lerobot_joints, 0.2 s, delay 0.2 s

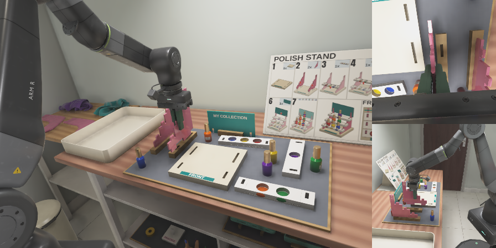R joints 21 39 80 0 60 3, 525 -251 114, 0 0 -100, 41 91 0, 6. Torso joints 416. Base. Camera -164 -405 436, 90 17 -41, 11 -98 -16
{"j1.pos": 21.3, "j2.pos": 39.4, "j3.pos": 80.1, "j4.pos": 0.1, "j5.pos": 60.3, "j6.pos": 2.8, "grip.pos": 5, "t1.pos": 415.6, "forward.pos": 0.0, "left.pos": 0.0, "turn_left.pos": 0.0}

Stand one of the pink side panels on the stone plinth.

{"j1.pos": 29.7, "j2.pos": 34.1, "j3.pos": 89.4, "j4.pos": -0.1, "j5.pos": 56.6, "j6.pos": -5.5, "grip.pos": 0, "t1.pos": 415.6, "forward.pos": 0.0, "left.pos": 0.0, "turn_left.pos": 0.0}
